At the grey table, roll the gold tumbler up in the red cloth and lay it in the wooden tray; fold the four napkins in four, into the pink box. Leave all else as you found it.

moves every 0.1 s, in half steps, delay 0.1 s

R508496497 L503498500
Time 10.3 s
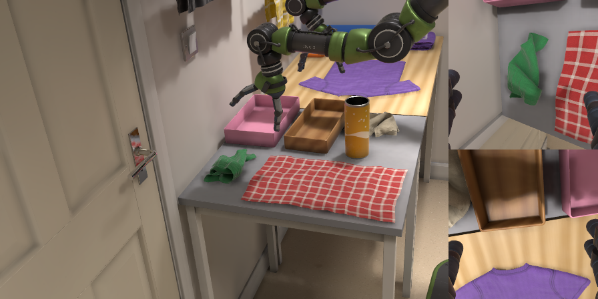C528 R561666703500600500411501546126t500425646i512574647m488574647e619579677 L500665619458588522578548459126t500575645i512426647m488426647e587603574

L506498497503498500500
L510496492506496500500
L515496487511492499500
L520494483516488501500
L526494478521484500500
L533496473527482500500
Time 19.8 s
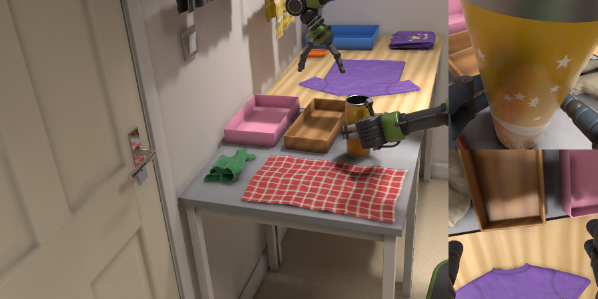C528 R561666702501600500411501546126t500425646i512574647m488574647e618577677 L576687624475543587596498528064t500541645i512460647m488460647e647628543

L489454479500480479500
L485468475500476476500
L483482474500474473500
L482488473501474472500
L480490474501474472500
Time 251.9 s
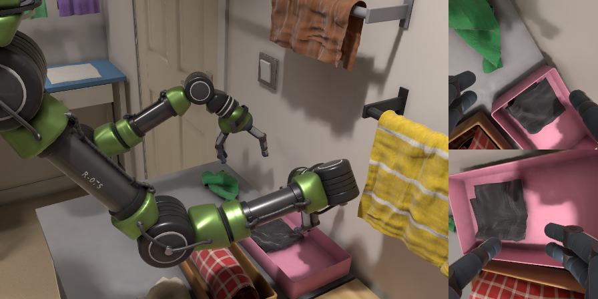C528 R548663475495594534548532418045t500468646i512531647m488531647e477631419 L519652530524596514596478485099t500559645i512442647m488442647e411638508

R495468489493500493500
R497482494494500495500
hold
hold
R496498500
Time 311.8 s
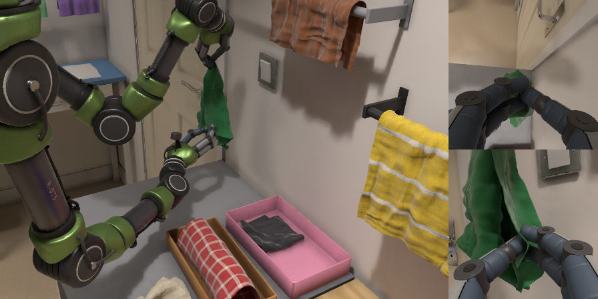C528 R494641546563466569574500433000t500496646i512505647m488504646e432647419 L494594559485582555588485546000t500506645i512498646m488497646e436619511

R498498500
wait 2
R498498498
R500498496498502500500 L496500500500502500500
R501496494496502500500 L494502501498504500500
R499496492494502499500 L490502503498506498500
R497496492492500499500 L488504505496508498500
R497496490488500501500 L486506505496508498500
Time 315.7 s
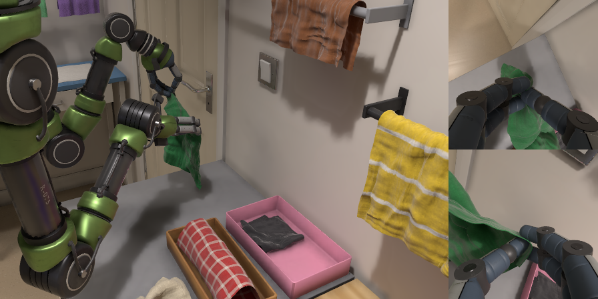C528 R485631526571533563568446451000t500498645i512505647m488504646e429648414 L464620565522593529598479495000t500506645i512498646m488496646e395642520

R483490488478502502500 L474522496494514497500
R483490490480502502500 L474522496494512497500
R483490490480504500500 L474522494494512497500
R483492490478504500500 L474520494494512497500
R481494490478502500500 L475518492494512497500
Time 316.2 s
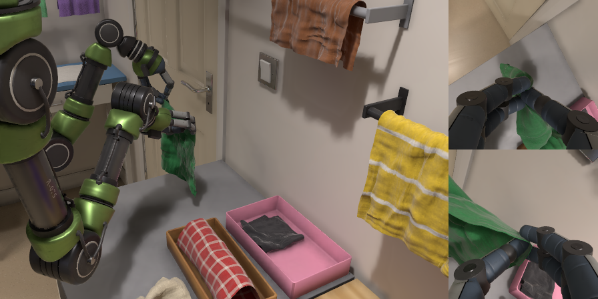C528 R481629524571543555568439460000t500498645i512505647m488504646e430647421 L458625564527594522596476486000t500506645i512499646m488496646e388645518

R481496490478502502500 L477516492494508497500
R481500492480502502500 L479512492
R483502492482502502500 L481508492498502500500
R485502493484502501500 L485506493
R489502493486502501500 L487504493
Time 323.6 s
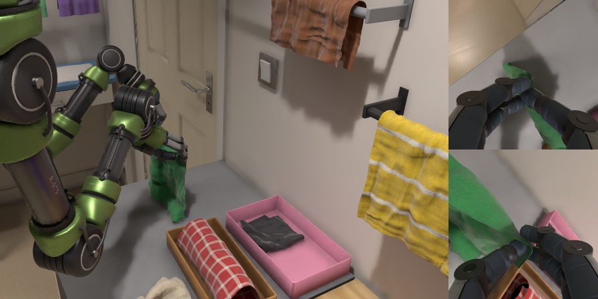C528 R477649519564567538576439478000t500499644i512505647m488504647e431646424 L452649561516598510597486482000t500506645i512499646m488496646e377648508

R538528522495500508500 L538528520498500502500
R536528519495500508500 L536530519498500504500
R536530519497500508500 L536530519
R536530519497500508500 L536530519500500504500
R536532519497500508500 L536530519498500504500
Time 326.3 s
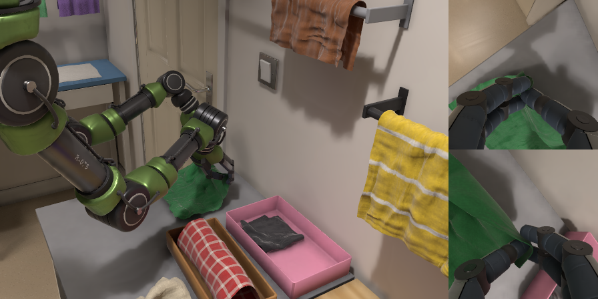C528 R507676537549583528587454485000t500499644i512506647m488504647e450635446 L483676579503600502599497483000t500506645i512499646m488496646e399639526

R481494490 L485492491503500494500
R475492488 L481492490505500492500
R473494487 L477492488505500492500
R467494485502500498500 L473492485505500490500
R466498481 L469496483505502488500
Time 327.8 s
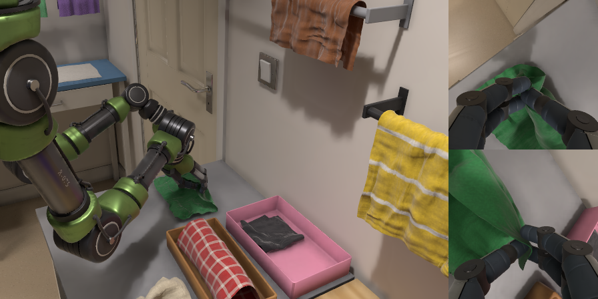C528 R487678527551581530586452484000t500499644i512505647m488504647e437644431 L467678571523597513596480482000t500506645i512499646m488496646e377648508

R470522481502500496500 L477524486503500494500
R470526481 L479526486503500494500
R472526481 L479526486502500496500
R473528484 L481526488502500496500
R477526486 L483526488502500496500
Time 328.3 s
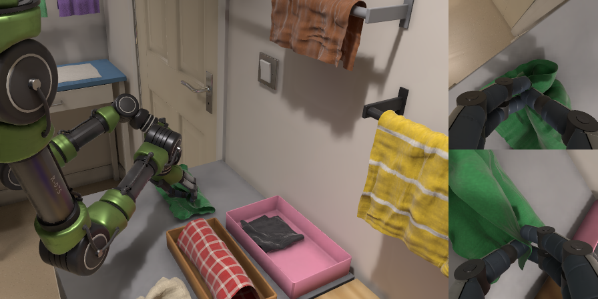C528 R480683523552579531585450483000t500499644i512505647m488504647e433646424 L462683568527595515595476481000t500506644i512499646m488496646e371648502

R479528486 L485524491502500496500
R483524488 L487522491
R485522491 L489518493
R489518493 L493516493500500498500
R491516493 L492514495
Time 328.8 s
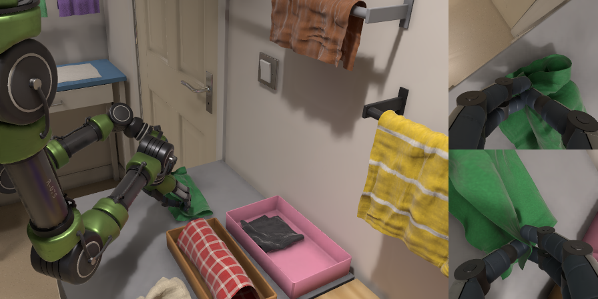C528 R476689520552579531585450483000t500499644i512505647m488504647e431647420 L459689566529594517595475481000t500506644i512499646m488496646e367648498

R492512495 L494510495
R494508495 L496506496
hold
hold
hold
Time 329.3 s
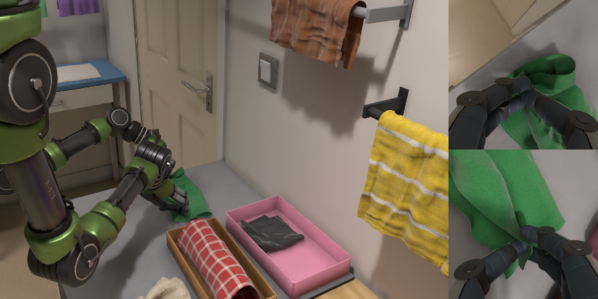C528 R475692520552579531585450483000t500499644i512505647m488504647e430647419 L458691566529594517595474481000t500506644i512499646m488496646e366648497

R498500498 L496498498
R498500496500500498500 L494498497502500498500
R496500496 L490496495
R494498495 L489496493504500496500
R494498495 L485496491505500494500
R492500495 L481500490
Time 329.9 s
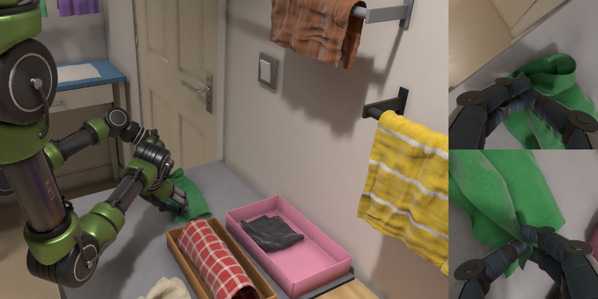C528 R475692519553579531585450483000t500499644i512505647m488504647e430647418 L457691565530594518594473481000t500506644i512499646m488496646e365648495

L479502490503500494500
R494502495 L479504490503500494500
R494502495 L483504490
L487504493502500496500
R496500498 L491504493
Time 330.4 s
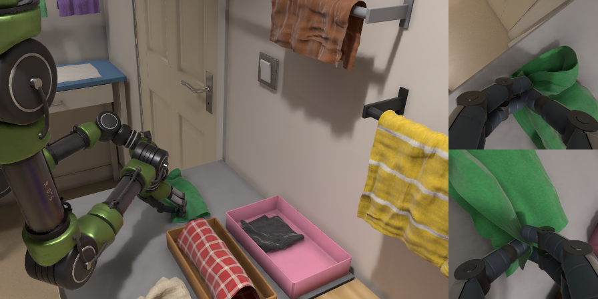C528 R473692519553579531585450483000t500499644i512505647m488504647e429647417 L453691563534592520593470480000t500506644i512499646m488496646e361648490

R498500498 L492504495502500498500
hold
hold
hold
hold
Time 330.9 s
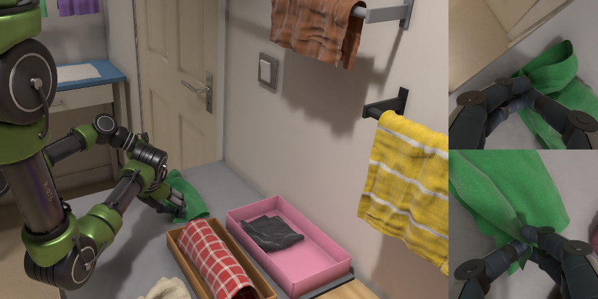C528 R473693518553579531585450483000t500499644i512505647m488504647e429647417 L452692563535591521593469480000t500506644i512499646m488496646e360647489

hold
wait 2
R498498498 L498498498
R496496498t500517489i500485491m500486492 L496496498t500484491i500509494m500511494
R494494495t500494498i500504497m500506498 L494496495t500511501i500484502m500486501
R494492495t500473501i500518499m500518500 L494494495t500536502i500460502m500463501
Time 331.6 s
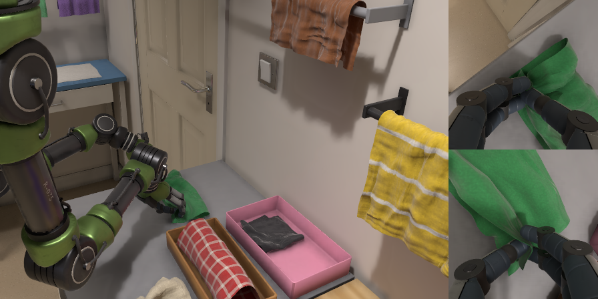C528 R473693518553579531585450483000t500499644i512506647m488505647e429647417 L451692563535591521593469480000t500506644i512498646m488496646e360647489

Rt500467502i500525500m500526501 Lt500544501i500461502m500457500
R496494496t500470502i500526501m500526501 L496494498i500471500
R496494496t500486500i500515500m500516500 L494496497i500482498m500478499
R494496495t500492500m500507500 L494498497t500505499m500483499
R494498497i500501500 L494500497t500501500m500485499
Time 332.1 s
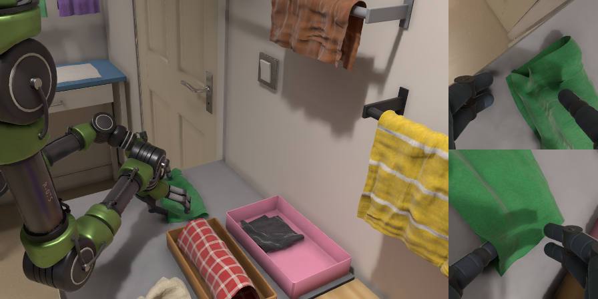C528 R472691518553579532585450483046t500469645i512532647m488532647e429647416 L451691562535591521593469480072t500548645i512458648m488459646e359647488

R494496497t500495500 L494500495m500486499
R494496495t500496501 L494500495
R494492495500502500500t500496501 L494498495m500490500
R494476495500506504500 L492490497
R494458497501510508500t500499500 L488482499498500500500
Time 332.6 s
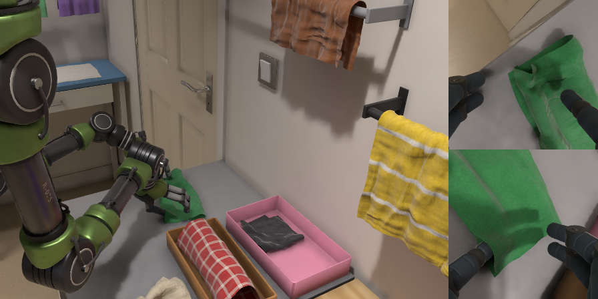C528 R471690517553579531585450483052t500464645i512533647m488534647e429648416 L450690562535591521593469480081t500549645i512452647m488449646e359647487

R494438497505518516500t500502500 L484468501498498502500m500497500
R494430497506524521500t500503500 L480456500498498504500m500506501
R498434504506528525500 L482448504498500504500m500508501
R499444510504528526500 L483444508498500504500
R500454518501528528500 L487444513498500504500m500504500
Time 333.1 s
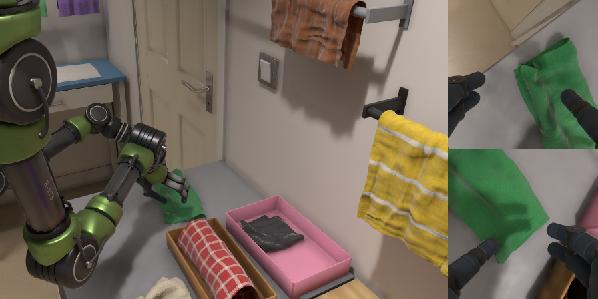C528 R470678517547584527587461470051t500465646i512533647m488534647e430647419 L446683562533592520594470481082t500549645i512452647m488448646e359647487

R502458524501528528500 L490446517498500504500m500502500
R503464528499530528500 L492446519498500504500
R503468532499530528500 L492448519498502504500
R503472534500530526500 L492446521498502504500
R503476536500528526500 L492448523
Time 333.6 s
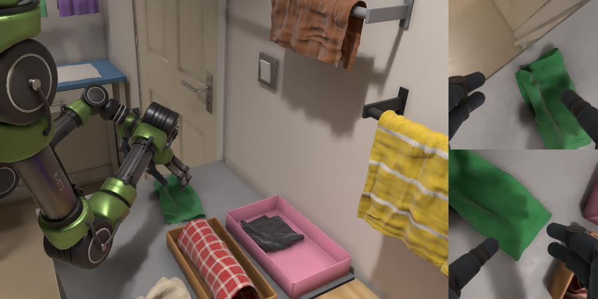C528 R470670522533593518584479450050t500466646i512533647m488534647e435644429 L444672566531593518594472481080t500549645i512452647m488451647e363648491

R503480538498530526500 L495448528500500504500
R502484540498530524500 L495452528500502504500
R503490538496532522500 L497452530
R501496536496532522500 L499454532500502502500
R501502536494534520500 L501454534500502502500
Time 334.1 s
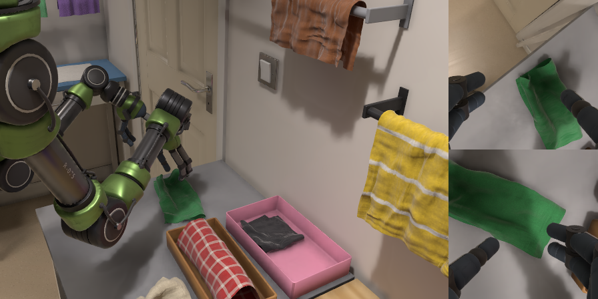C528 R471666531518598510573493432050t500466646i512533647m488534647e440640440 L443661572529594516595475480080t500549645i512452647m488451647e369648500

R501506534494534518500 L503456534
R501508532495532516500 L503460532500502502500
R501510528497530514500 L503466530
R500510524497524512500 L504472526
R500510518497520510500 L504476520500500502500
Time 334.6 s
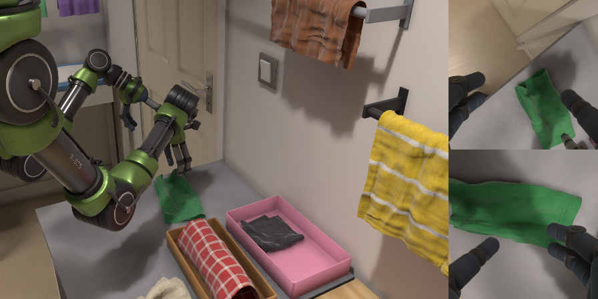C528 R471668539506600502554499416050t500466646i512533647m488534647e443636447 L444652580528595516595476479080t500549645i512452647m488451647e375648510

R499508514497516506500 L503482514
R499506510500512504500 L503486510
hold
hold
hold
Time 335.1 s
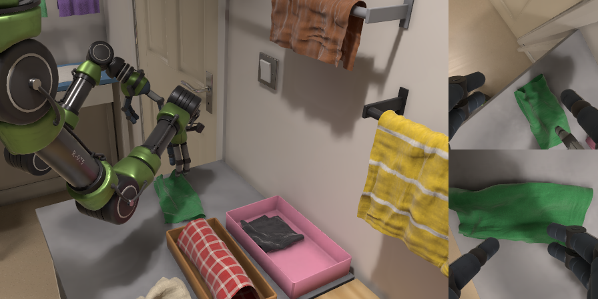C528 R470670543501600500544500410050t500466646i512533647m488534647e444634450 L445648584527595515595477479080t500549645i512452647m488451647e378647516

R500498496500500500500
hold
R500500498
R498506500500504500500
R496514500500506500500
R496524500500510500500
R494534499500514500500
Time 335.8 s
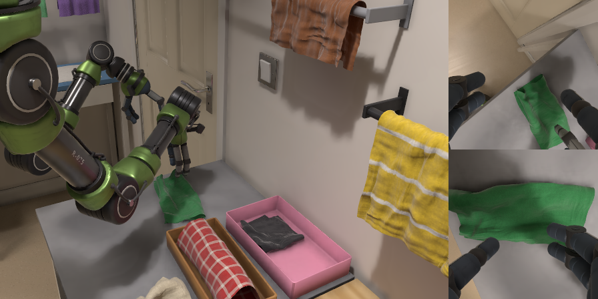C528 R470671543500600500542499409050t500466646i512533647m488534647e444634450 L445649584527595515595477479080t500549645i512452647m488451647e378647516

R496544502502516500500
R494554501502516500500
R496560500
R496560500500506500500
R498554498
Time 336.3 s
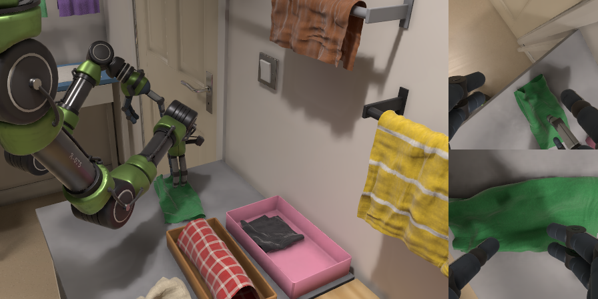C528 R469681544500600500533500406050t500466646i512533647m488534647e442636448 L445649584527595515595477479080t500549645i512452647m488451647e378647516

R498546498
R500534498
R500524498
R500512498
hold
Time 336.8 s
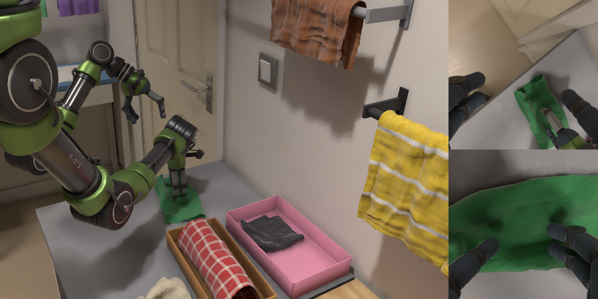C528 R469691544500600499532499405050t500466646i512533647m488534647e442636447 L445649584527595515595477479080t500549645i512452647m488451647e378647516

R498500498
hold
hold
R500502498
R500508498
R500514496
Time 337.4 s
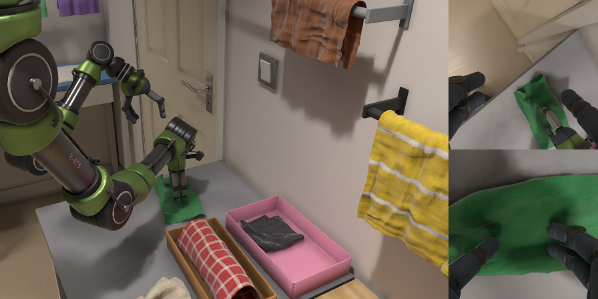C528 R469692544500600500532500405050t500466646i512533647m488534647e442636447 L445649584527595515595477479080t500549645i512452647m488451647e378647516

R498516496
R498514496
R498510498
R498510498
Rm500499500
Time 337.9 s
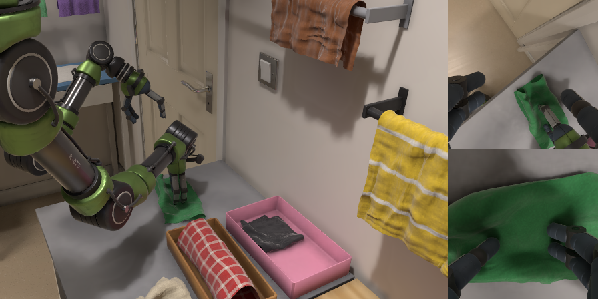C528 R469695544500600500532500405050t500466646i512533647m488534647e442636447 L444648584527595516595477479080t500549645i512452647m488451647e378646516

R500506496
hold
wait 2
Rt500504500i500496500m500495500
R498504496t500505500i500495500
Rm500495500
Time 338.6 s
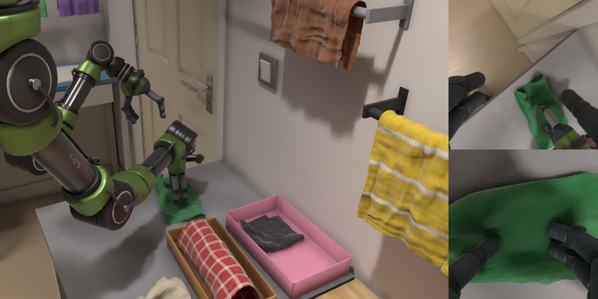C528 R469695544500600500532500405049t500466646i512533646m488533647e442636447 L444648584527595516595477479080t500549645i512452647m488451647e378647516

Rt500505500i500495500m500495500
Rt500505500i500495500m500495500
Rt500505500i500495500m500495500
R500506496t500505500i500495500m500495500
Rt500505500i500495500m500495500
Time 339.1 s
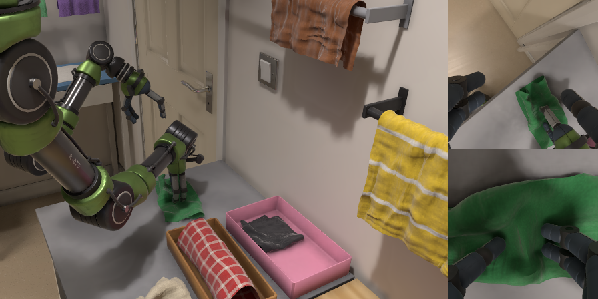C528 R469695544500600500532500405036t500473645i512526646m488526646e442636447 L444648584527595516595477479080t500549645i512452647m488451647e378647516

Rt500505500i500495500m500495500
R498504496t500505500i500496500m500496500
Rt500505500i500496500m500496500
R498506496t500504500i500496500m500496500
Rt500504500i500496500m500496500
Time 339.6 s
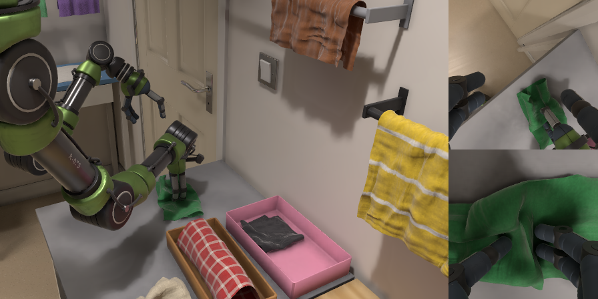C528 R469695544500600500532500405023t500480645i512520646m488520646e442636447 L444649584527595515595477479080t500549645i512452647m488451647e378647516

Rt500504500i500496500m500496500
Rt500504500i500496500m500496500
Rt500504500i500496500m500496500
Rt500504500i500496500m500496500
Ri500496501m500496501
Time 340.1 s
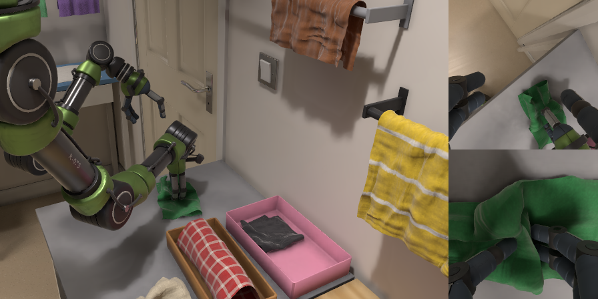C528 R469695544500600500532500405012t500486645i512515646m488515646e442636447 L444648584527595516595477479080t500549645i512452647m488451647e378647516

Rt500503501i500496501m500496501
R498504496t500503501i500496501m500496501
Rt500504500i500495500m500495500
Rt500505500i500494500m500494500
Rt500505500i500494500m500494500
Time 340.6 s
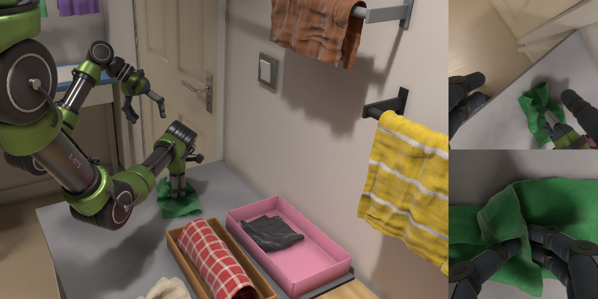C528 R469694544500600500532500405003t500490646i512510647m488509647e442636447 L444648584527595516595477479080t500549645i512452647m488451647e378647516

Rt500505500i500494500m500494500
Rt500501499i500499499m500493499
R500506496t500508496i500493497m500493497
Rt500518491i500485493m500486493
R498504496t500527485i500478489m500480489
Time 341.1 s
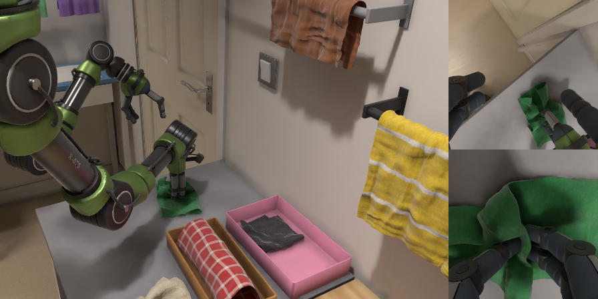C528 R469694544500600500532500405000t500490646i512508647m488505648e442636447 L444648584527595516595477479080t500549645i512452647m488451647e378647516

Rt500529483i500477488m500478488
hold
hold
R500506496
hold
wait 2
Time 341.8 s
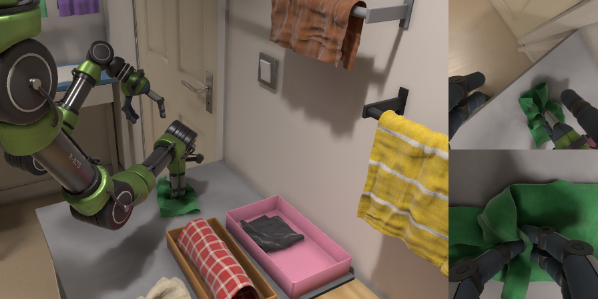C528 R469694544500600500532500405000t500492645i512505647m488506647e442636447 L444648584527595516595477479080t500549645i512452647m488451647e378646516

hold
hold
hold
R500504496
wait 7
R498506496
hold
hold
R500504496
hold
hold
R501498494
R499492494
R498482496
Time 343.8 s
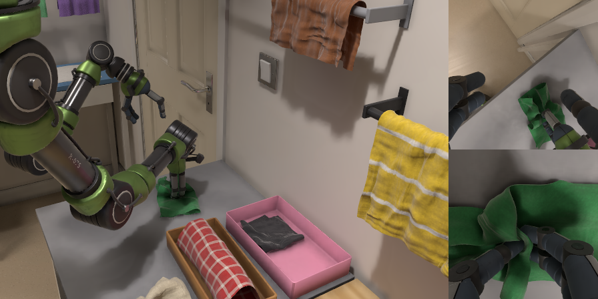C528 R469694544500600500532500405000t500493645i512505647m488506647e442636447 L444649584527595515595477479080t500549645i512452647m488451647e378647516

R498472498
R498462498
R498454498 L498498498
R500450496
R500450496500502500500
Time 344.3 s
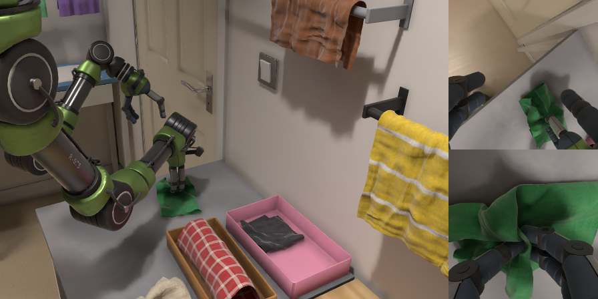C528 R469687544500600500532500405000t500493645i512505647m488506647e442636447 L444648584527595515595477479080t500549645i512452647m488451647e378647516

R500450496
R500450498
R500450498
R500450498
R500450496
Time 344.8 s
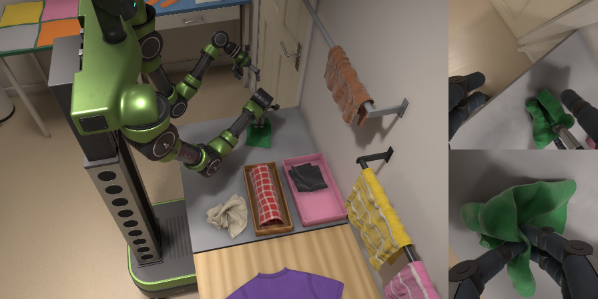C553 R528828538500600500498500400000t500493645i512505647m488506647e471787456 L518800584530595506582477448080t500549645i512452647m488451647e432798542

R499450496500498500500
R501450496
R503450495500496500500
R506450492
R508450492500496500500
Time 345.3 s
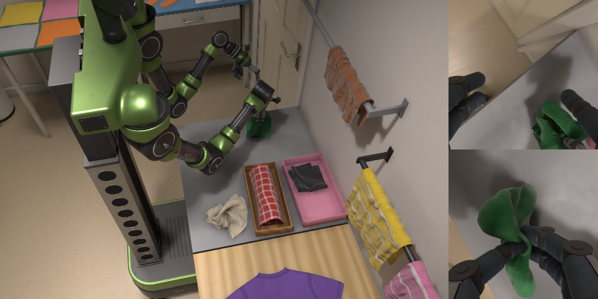C553 R529817537500600500499500400000t500493645i512505647m488506647e472786458 L518800584530595506582477448080t500549645i512452647m488451647e432798542

R510452489500496500500
R514454488498494499500
R516458483495492497500
R520460481491492496500
R523464478488490495500
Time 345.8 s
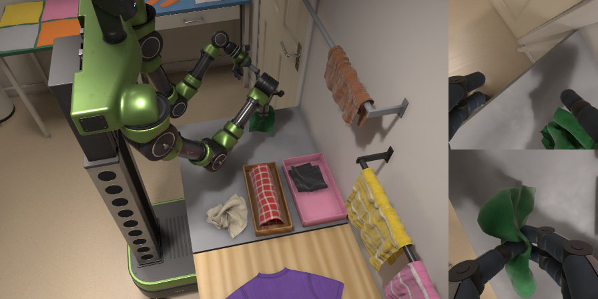C553 R532807535501600498504498400000t500493645i512505647m488506647e476783460 L518800584530595506582477448080t500549645i512452647m488451647e432798542

R527468477488490493500
R525474477488490493500
R521480478488492495500
R516484483491494496500
R513488486493496496500
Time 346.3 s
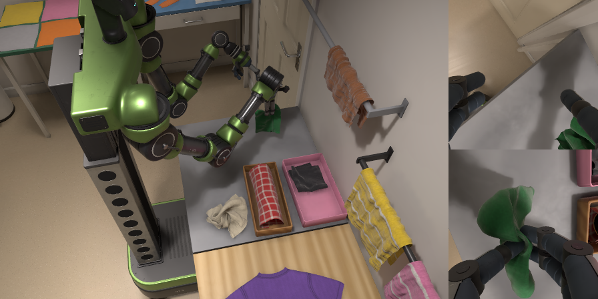C553 R538801530506599489510489401000t500493645i512505647m488506647e480780463 L518800584530595506582477448080t500549645i512452647m488451647e432798542

hold
hold
R499498496
hold
hold
